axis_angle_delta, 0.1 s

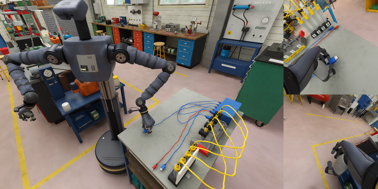R 291 -481 122, 11 3 -99, -4 -100 -4, 17, tips 17 25 106, 17 69 108, 6 43 74, -10 40 66, -21 40 59. L 288 378 27, 7 -8 -99, -77 -64 0, 4, tips 19 -34 107, 18 -63 108, 6 -44 64, -10 -41 57, -21 -41 52. Base. Camera 901 412 807, -81 -7 -59, -6 100 -4

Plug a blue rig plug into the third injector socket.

right position: 0.0 0.0 0.0; thumb: 0.0 0.0 0.0; index: 0.0 0.0 0.0; middle: 0.0 0.0 0.0; ring: 0.0 0.0 0.0; little: 0.0 0.0 0.0
left position: 0.1 3.4 2.6; rotation: -0.10 0.17 0.98 10.7; gripper: 0.0; thumb: 0.4 -3.0 -2.4; index: 0.8 3.3 -2.8; middle: 0.0 -0.1 -0.1; ring: -0.1 -0.1 0.0; little: 0.0 -0.1 -0.1
base: 0.0 0.0 0.0
